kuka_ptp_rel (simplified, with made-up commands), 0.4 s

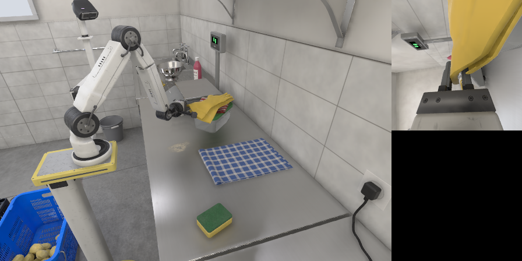R joints -27 37 129 -12 -67 -91, 547 263 1040, 78 61 -15, -8 -15 -99, 16. Camera 321 -734 1501, 21 83 -52, 96 -27 -4

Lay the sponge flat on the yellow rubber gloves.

PTP_REL {A1 0.10, A2 -0.21, A3 0.61, A4 -0.06, A5 -0.38, A6 -0.01}
GRIP(35.3)
